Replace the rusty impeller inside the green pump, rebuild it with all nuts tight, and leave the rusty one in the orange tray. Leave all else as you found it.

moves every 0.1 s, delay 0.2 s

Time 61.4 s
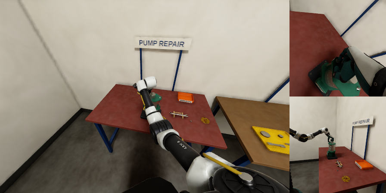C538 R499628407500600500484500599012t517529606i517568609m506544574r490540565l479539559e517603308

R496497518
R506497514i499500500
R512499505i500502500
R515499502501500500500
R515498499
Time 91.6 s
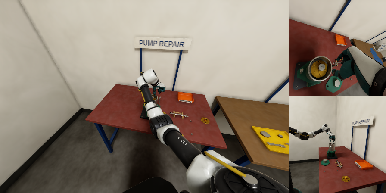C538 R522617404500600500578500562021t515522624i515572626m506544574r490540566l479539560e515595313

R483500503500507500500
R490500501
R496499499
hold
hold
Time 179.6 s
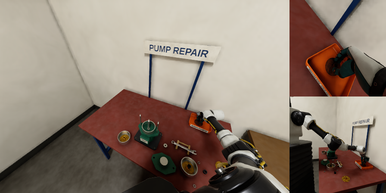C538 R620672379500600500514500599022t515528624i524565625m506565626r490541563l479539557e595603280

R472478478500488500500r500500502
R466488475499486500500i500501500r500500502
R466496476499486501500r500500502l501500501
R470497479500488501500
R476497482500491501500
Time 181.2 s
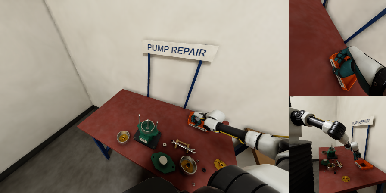C539 R599664364500600500487500599022t515528624i524566625m506565626r490540566l479539559e611578266

B475546433
R499495495 B474548430
B476545434
B478540440
R500501503 B482532452
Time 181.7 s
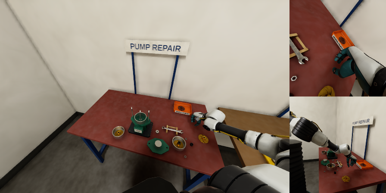C538 R600663366500600500487500599022t515528624i524566625m506565626r490540566l479539559e613578271

B488522468
B494511484
hold
hold
hold
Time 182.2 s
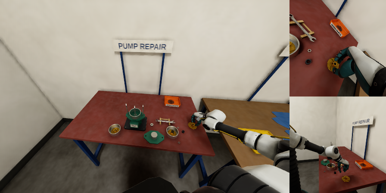C538 R601663366500600500487500599022t515528624i524566625m506565626r490540566l479539559e614580270

hold
hold
hold
hold
hold
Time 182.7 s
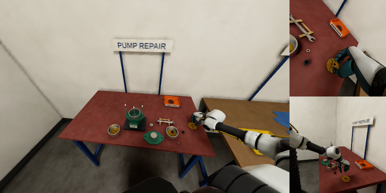C538 R600663365500600500487500599022t515528624i524566625m506565626r490540566l479539559e613579269

hold
hold
R504503507i500502500
R507509513500499500500i500499500
R506512515
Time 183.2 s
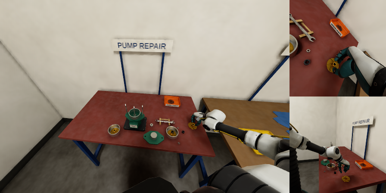C538 R601664366500600500487500599022t515528624i524566625m506565626r490540566l479539559e612581269

R504510512
R501504507500499499500
hold
R499498500
hold
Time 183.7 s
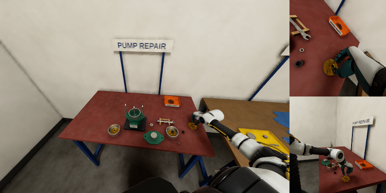C538 R603668371500600500485500599022t515528624i524565625m506565626r490540566l479539559e605595270

hold
R499498499
R499502499
R499508499
R499514498
R499516499
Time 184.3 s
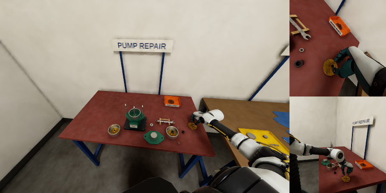C538 R603669371500600500486500599022t515528624i524565625m506565626r490540566l479539559e604597270

R499514499
R498510499
R499505499
hold
R499499499
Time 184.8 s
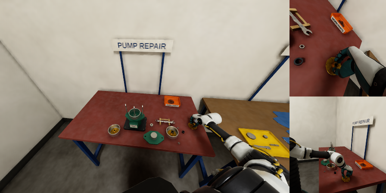C538 R603676371500600500486500599022t515528624i524565625m506565626r490540566l479539559e600603271

hold
hold
Rt500505500i500497500m500494499
hold
Ri500497500m500499499
Rt500499500i500497501m500501500
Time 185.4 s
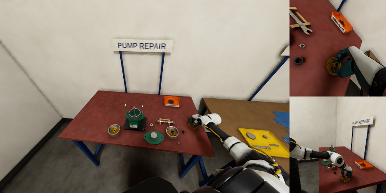C538 R603677371500600500486500599017t515531624i524563625m506563626r490540566l479539559e600603271

Ri500497501
Rt500501500i499500500
Rt500510497i499497498m500496498r500500499
Rt501516495i499494497m499493497r500500497l500500497
Rt501510497i499496498m500495498l501500497
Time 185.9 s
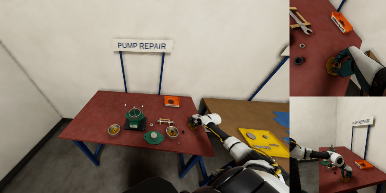C538 R603677371500600500486500599017t515531624i524561625m506564625r490540566l479539559e600603271

Rt501510497i499495498m500494498r500500497
Rt501512496i499494498r500500497l501501498
Rt501513496i499493498m500493497l500500498
Rr500500497l500500498
Rr500500497l500500498
R499497499l500501498
R499495500r500501497l500501498
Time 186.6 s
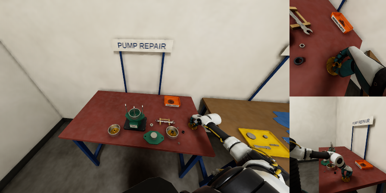C538 R603677371500600500486500599014t515533624i524561625m507563625r490540560l479539554e600603271

R499493500
R499491499
R496485500r500501499l500501499
R492476502
R482468506t501514495m499492497r500501499
